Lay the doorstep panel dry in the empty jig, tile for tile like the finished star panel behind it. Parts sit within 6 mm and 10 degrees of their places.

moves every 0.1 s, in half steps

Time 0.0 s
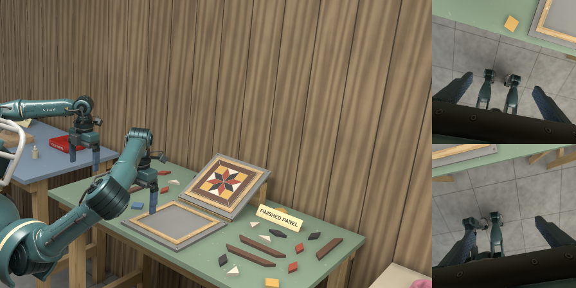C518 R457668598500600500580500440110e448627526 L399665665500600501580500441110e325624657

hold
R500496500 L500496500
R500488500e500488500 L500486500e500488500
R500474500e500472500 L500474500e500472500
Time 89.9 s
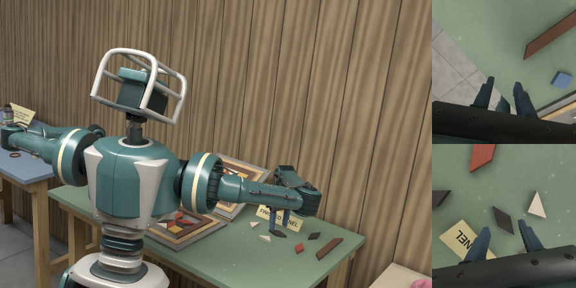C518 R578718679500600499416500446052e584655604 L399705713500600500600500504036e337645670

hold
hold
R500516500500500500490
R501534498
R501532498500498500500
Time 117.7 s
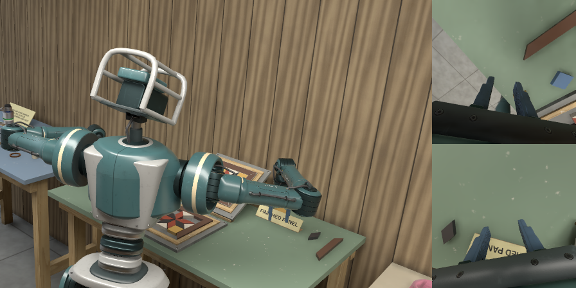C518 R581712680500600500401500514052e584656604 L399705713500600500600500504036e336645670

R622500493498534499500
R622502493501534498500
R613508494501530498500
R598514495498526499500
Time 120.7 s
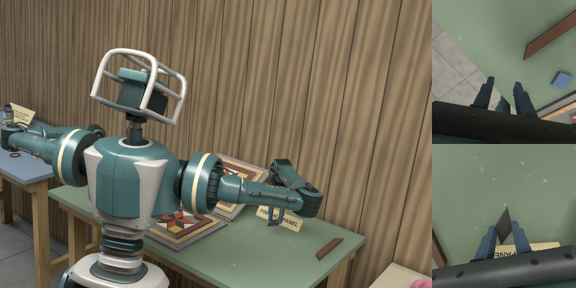C518 R571711677501600500414501550029e584655602 L399705713500600500600500504036e337645670

R376502510499506502500
R376500513499506502500
R378500517502506501500
R380500518502506501500
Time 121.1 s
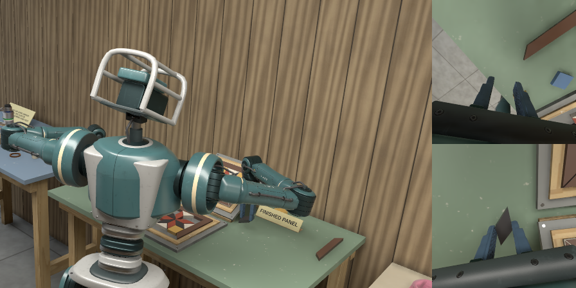C518 R544712680501600500416501554029e581659612 L399705713500600500600500504036e337645670

R380500518499506502500
R378500519499506502500e460516578
R378500519500506500500
R380500518500506500500
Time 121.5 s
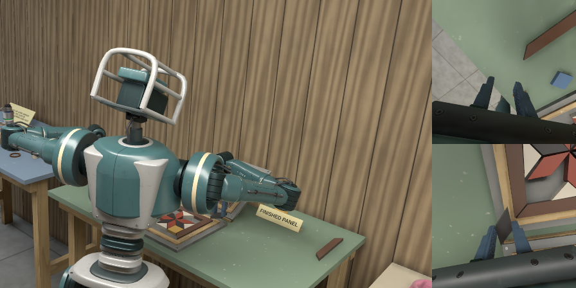C518 R518712684501600500418501558029e572663628 L399705713500600500600500504036e337645670

R380502518499506502500
R382502517499506502500
R397506516502504501500
R416510513502504501500
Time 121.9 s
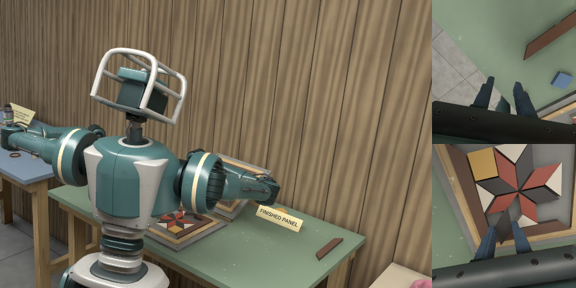C518 R495713687501600500420501561029e558667644 L399705713500600500600500504036e337645670

R449516506
R480520502
R497514500500500500500
hold
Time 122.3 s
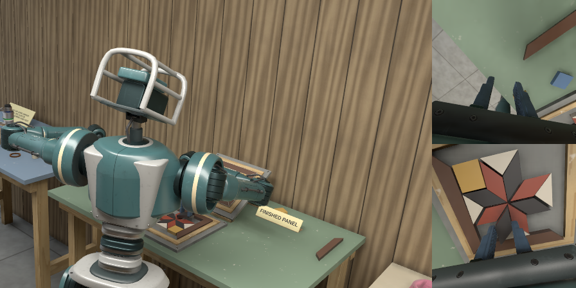C518 R490716688501600500421501561029e553670647 L399705713500600500600500504036e337645670

R500500500
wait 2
R503502500
R504506501
R503510500
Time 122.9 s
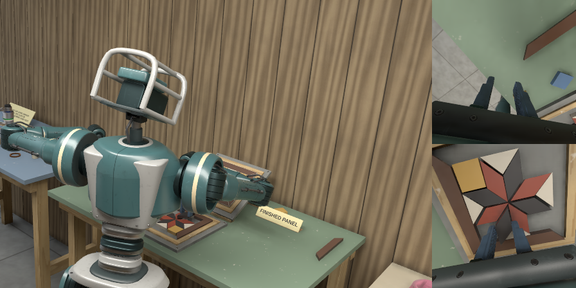C518 R491716688501600500421501561029e553670647 L399705713500600500600500504036e337645670

R500512500
R499512502
R499512502500498500500
hold
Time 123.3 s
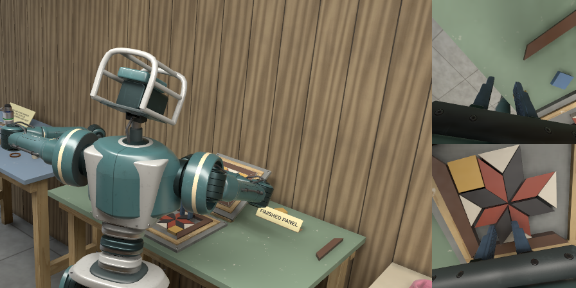C518 R490719688501600500421501561029e553671646 L399705713500600500600500504036e337645670

R498502499
hold
hold
R500500500500500500508
hold
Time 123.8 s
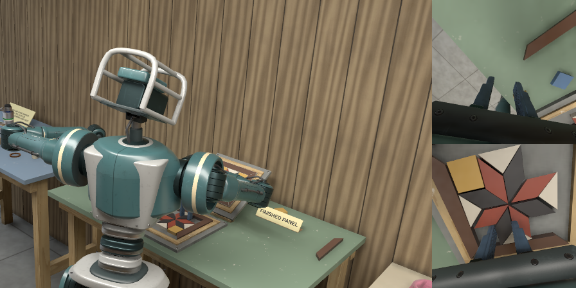C518 R490719688501600500421501561029e553671646 L399705713500600500600500504036e337645670

hold
hold
R500498500
R500484500
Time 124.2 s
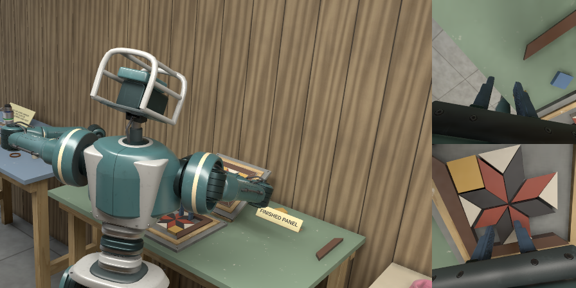C518 R490719688501600500421501561037e553671646 L399705713500600500600500504036e337645670

R504466501500500500538
R522442497501504498500
R550430491502508497500
R581444484505512496500
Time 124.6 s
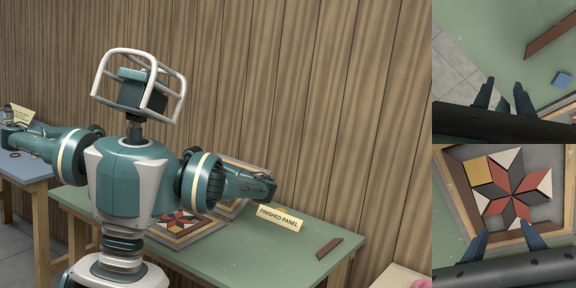C518 R495708687502600501422501563064e557666645 L399705713500600500600500504036e337645670

R603470479506514495500
R614488477506516492500
R616496478506516492500
R618500485506516492500
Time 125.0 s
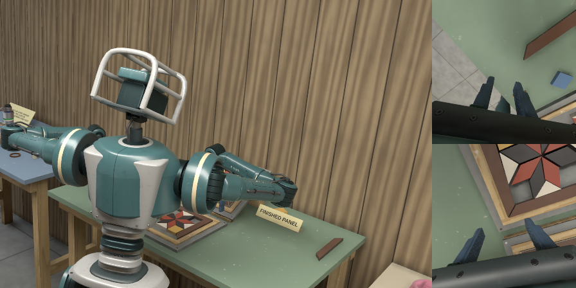C518 R519704683507600506430501572075e572662630 L399705713500600500600500504036e336645670

R618500495506518492500
R616500514506518492500
R614500533506516492500
R606500552506516492500
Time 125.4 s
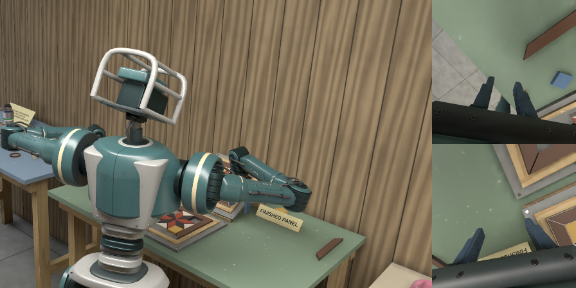C518 R544704685513599509440500580075e579659618 L399705713500600500600500504036e336645670

R598500566506516492500
R591500578505516491500
R587500583505518491500
R586500585506518489500
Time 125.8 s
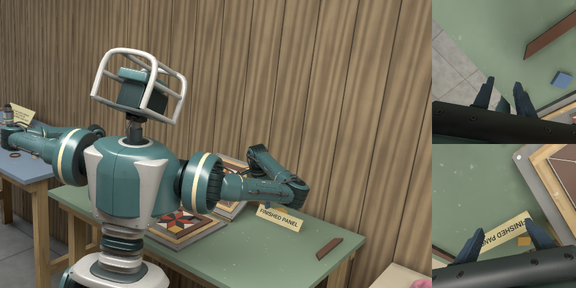C518 R564704701519598510451501587075e577658623 L399705713500600500600500504036e336645670

R585502584506516489500
R583512582505516491500
R577528577505514491500
R559546558503510492500
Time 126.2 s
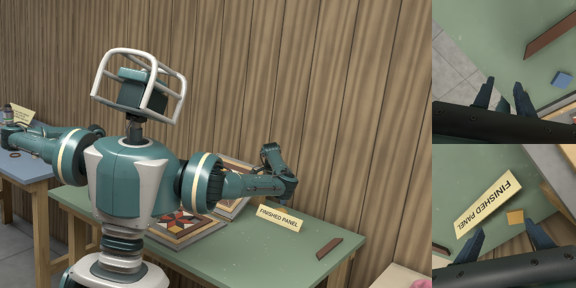C518 R583707718526596510461501592075e569657636 L399705713500600500600500504036e337645670

R536554538505508494500
R517546521
R503532510
R498516503
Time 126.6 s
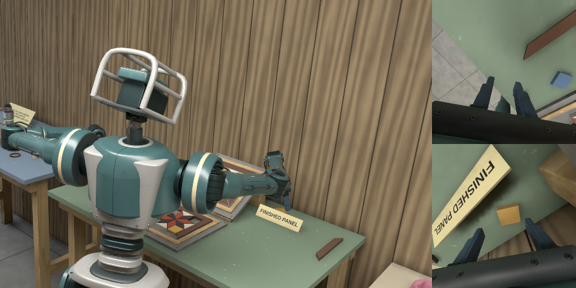C518 R588716723529595511465500594075e563659642 L399705713500600500600500504036e337645670

hold
R499500502500500500500
hold
hold
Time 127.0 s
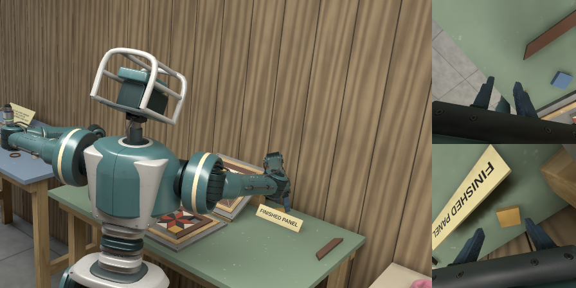C518 R588716723529595511465500594075e563660642 L399705713500600500600500504036e337645670

hold
hold
R500520500
R503538500
R502534497
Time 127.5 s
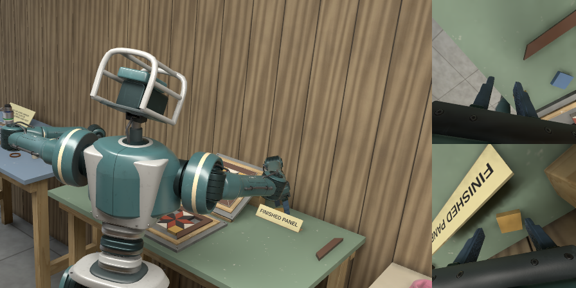C518 R588721723529595511465500594075e562661643 L399705713500600500600500504036e337645670

R501516498500500500465
R501506498
hold
hold
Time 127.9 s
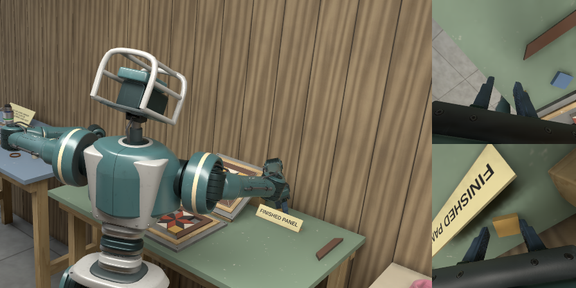C518 R588723723529595511465500594051e562662643 L399705713500600500600500504036e337645670

hold
hold
R500496500
R500482500
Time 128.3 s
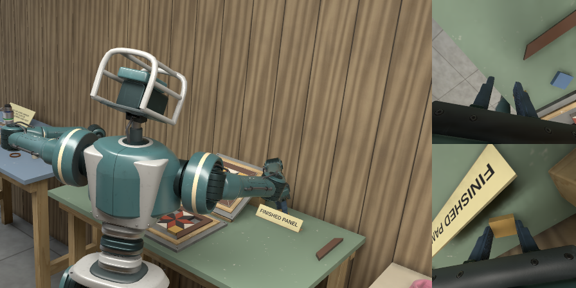C518 R588722723529595511465500594042e562662642 L399705713500600500600500504036e337645670

R500462500501500498497
R497430490500498500500
R491408475500496500500
R481424447500492500500
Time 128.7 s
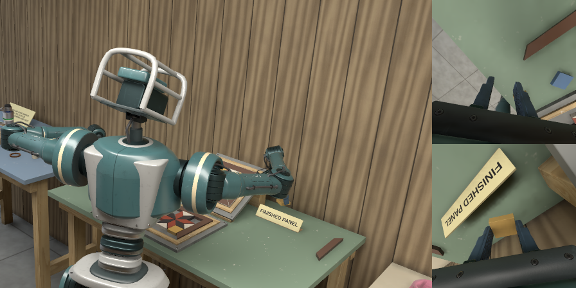C518 R587707719530595512463500593042e567657638 L399705713500600500600500504036e337645670

R467458421500486500500
R441482419499484502500
R410494430499482502500e533498442
R388500446499480502500
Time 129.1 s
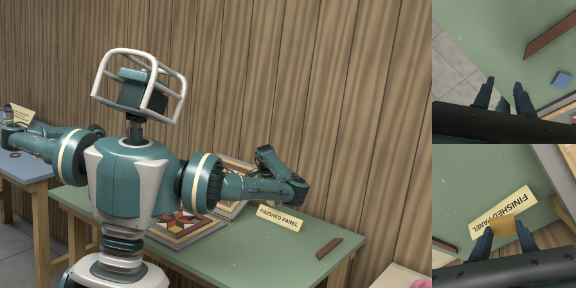C518 R572703703528595516451500587042e577656623 L399705713500600500600500504036e337645670

R380502459497480500500
R376502467499482502500
R374502470499480502500
R375502471499480502500
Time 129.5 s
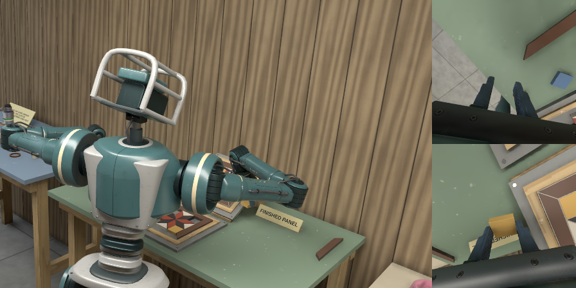C518 R546703696526595519439500579042e577658623 L399705713500600500600500504036e337645670

R374502473499480502500
R375502471499480502500
R374504470499480502500
R377508470499482502500e453512557
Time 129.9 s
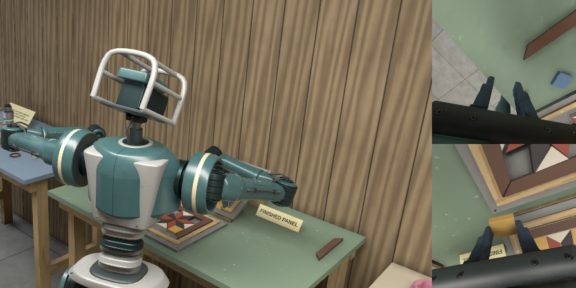C518 R519704690522595523428500570042e570662633 L399705713500600500600500504036e337645670

R380514472499482502500e449496562
R399530477500484500500e452502552
R428550482500488500500e460520532
R460552489
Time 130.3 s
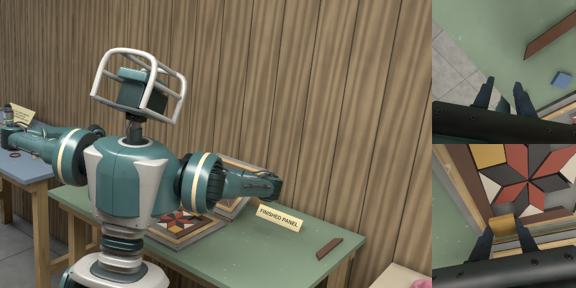C518 R500712685520595525421501562042e560664643 L399705713500600500600500504036e337645670

R485540496
R497522498
R500508500
hold
hold
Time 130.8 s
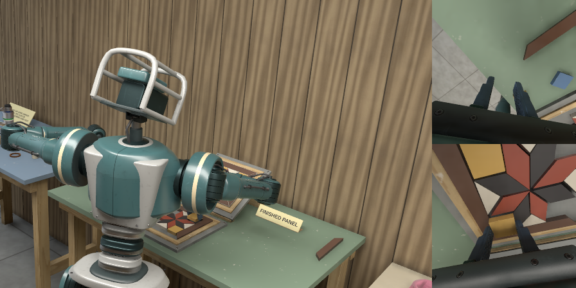C518 R499716685520595525421501562042e559667643 L399705713500600500600500504036e337645670

R503502502500498500500
R505504504
R503508502
R502512501
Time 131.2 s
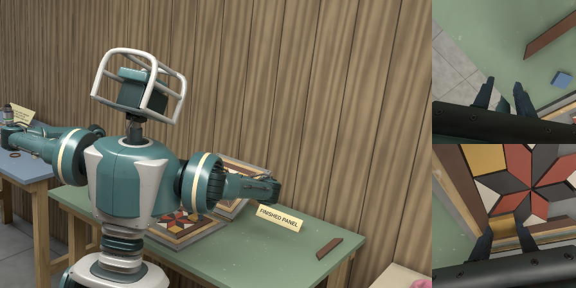C518 R500717686520595525421501561042e559667643 L399705713500600500600500504036e337645670

R500510500
hold
R498502499
hold
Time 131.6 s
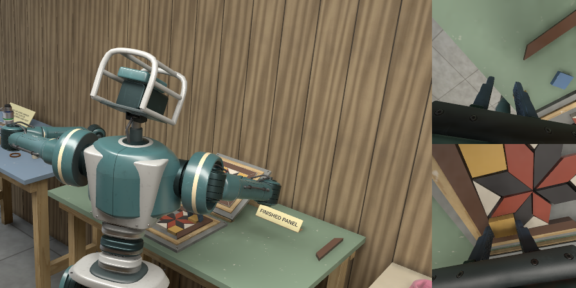C518 R500718686520595525421501561042e559668643 L399705713500600500600500504036e337645670

R500500500
hold
R500498500500500500508
hold
R500500500
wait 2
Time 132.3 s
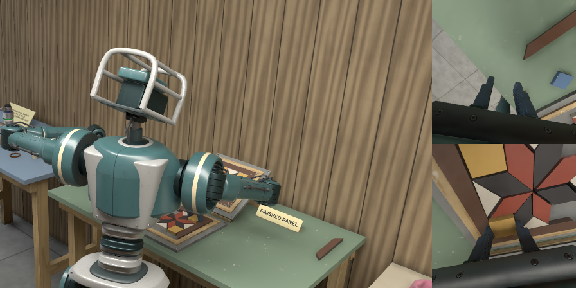C518 R500718686520595525421501561045e559668643 L399705713500600500600500504036e337645670

hold
R500498500
R494490501
R485482503496500502460
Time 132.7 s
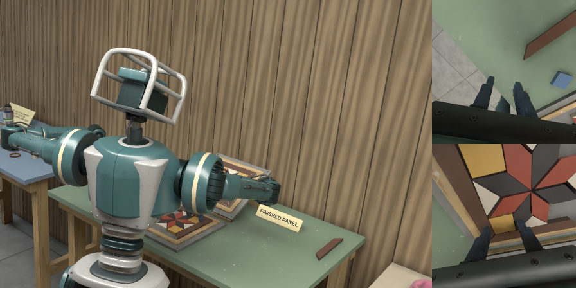C518 R499717686520595524421501561050e559667643 L399705713500600500600500504036e337645670

R453484512489500507460
R421492517483500512460
R402496522479500517463
R398500524478500518500
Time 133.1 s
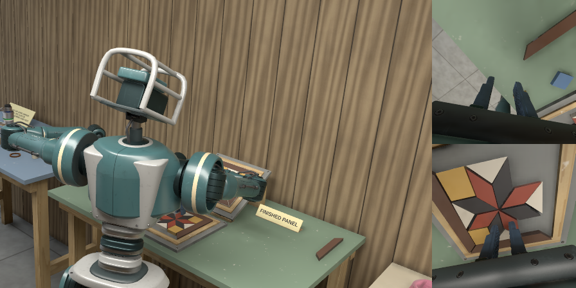C518 R482715690510599512421501561014e548668651 L399705713500600500600500504036e337645670

R408502520479500517500
R425502515485500513500
R450502512491500508500
R469502507494500505500
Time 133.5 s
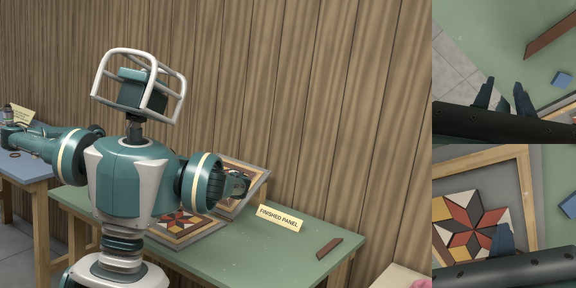C518 R468716693502600501421501561000e534670657 L399705713500600500600500504036e337645670

R488502503
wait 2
R500500500
hold
R500506500
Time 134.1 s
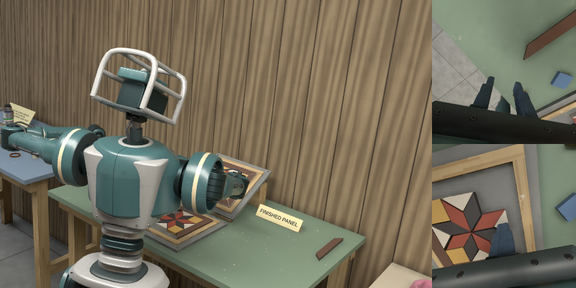C518 R467716693502600500421501561000e533670658 L399705713500600500600500504036e337645670

R503516500502500501500
R504520498
R501516498
R501510498
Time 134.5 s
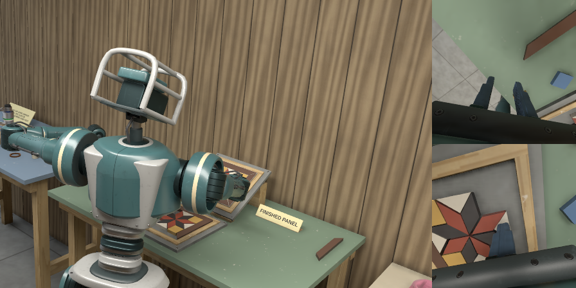C518 R467719693501600501421500561000e533672657 L399705713500600500600500504036e337645670

R503506500
R504504501500502500500
R507504501
R507502501
R504498501
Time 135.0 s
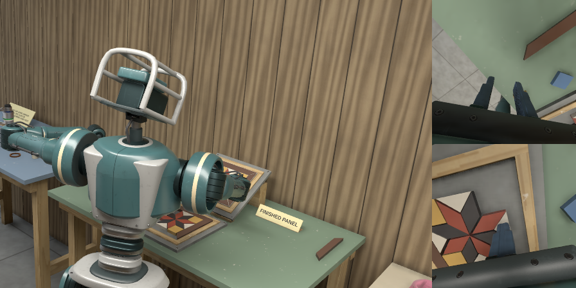C518 R468719693501600501421500562000e534672656 L399705713500600500600500504036e336645670

R504490501
R502476501
R500476500
hold
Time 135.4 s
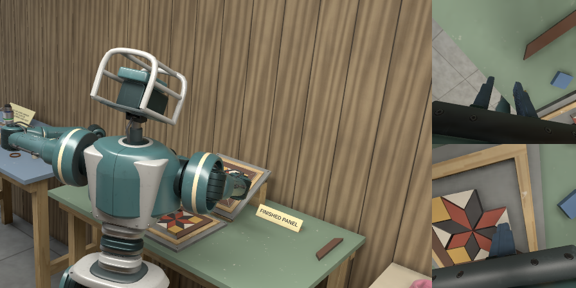C518 R468716693501600501421500562000e535670657 L399705713500600500600500504036e337645670

hold
hold
R511490499500500500540
R529480495500500500540
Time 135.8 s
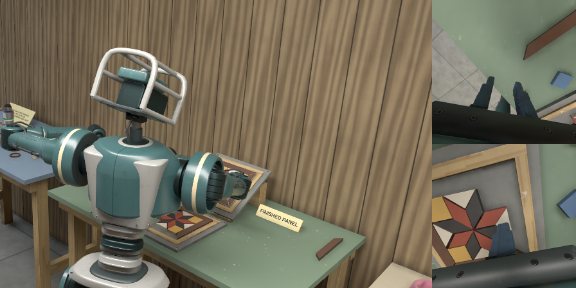C518 R469715693501600501421500562002e535670657 L399705713500600500600500504036e337645670

R564480486499500502540
R593488478499500502537
R612494473
R618498473
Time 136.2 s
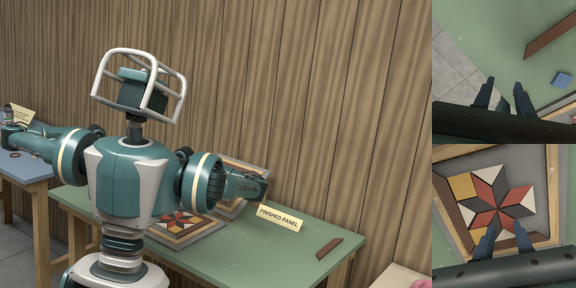C518 R487712689500600501421500562038e551668649 L399705713500600500600500504036e337645670

R619500474
R618500473
R619500471
R621500472
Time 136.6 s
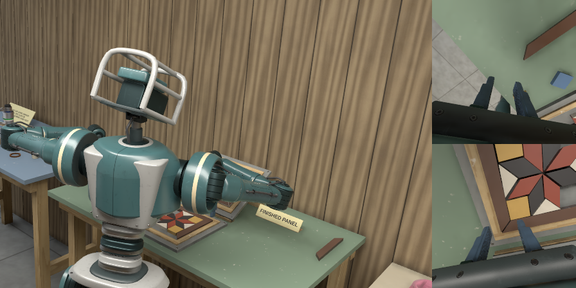C518 R513712683500600501421499562048e569666632 L399705713500600500600500504036e336645670

R621502472500498497500
R619500474
R619500474
R619500474
